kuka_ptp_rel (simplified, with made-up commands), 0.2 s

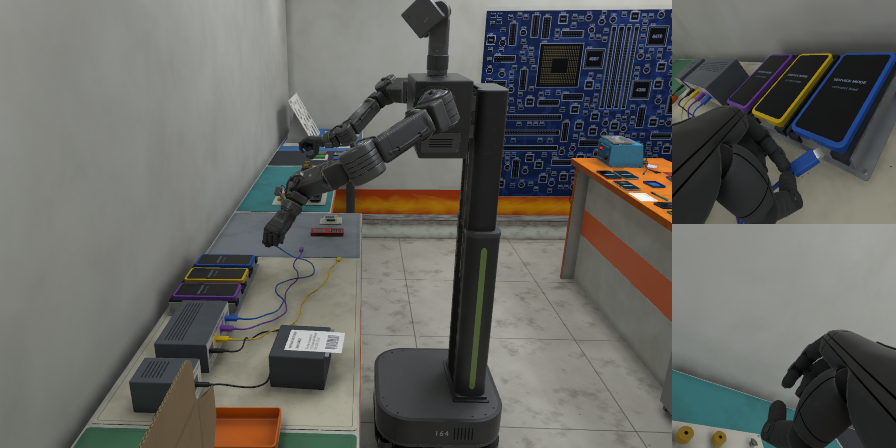R joints 88 76 -123 125 -8 -72 117, 503 -377 198, 50 -20 -84, 73 -41 54, 7, tips 15 25 91, 15 53 92, 6 37 62, -8 34 55, -18 33 50. L joints 67 48 -98 99 31 -80 132, 542 270 75, 19 -11 -98, -49 -87 0, 0, tips 14 -30 90, 16 -43 91, 6 -38 53, -9 -36 47, -18 -35 42. Torso joints 817. Base. Camera 291 1730 681, 4 -94 -34, -100 -4 -1

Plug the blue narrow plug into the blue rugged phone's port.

R: PTP_REL {A1 0.09, A2 0.10, A3 0.03, A4 0.15, A5 0.07, A6 -0.05, A7 -0.13}
R: GRIP(7.2)
L: PTP_REL {A1 3.35, A2 -1.80, A3 -7.72, A4 -4.38, A5 3.55, A6 2.96, A7 4.58}
